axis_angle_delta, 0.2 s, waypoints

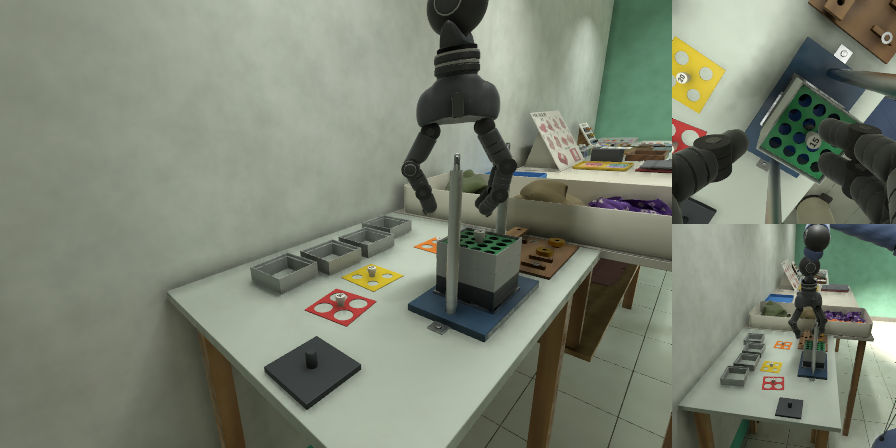R 660 -234 159, -4 0 -100, -100 -5 4, 57, tips 0 -41 177, 15 37 178, -15 40 178. Camera 657 305 286, 34 -90 -29, -94 -33 -6

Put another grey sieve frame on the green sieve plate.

position: 4.6 -1.6 -0.7; rotation: -0.50 -0.16 -0.85 1.8; gripper: 10.4; thumb: 0.0 -2.6 0.0; index: 0.0 2.8 0.0; middle: 0.0 2.7 0.0
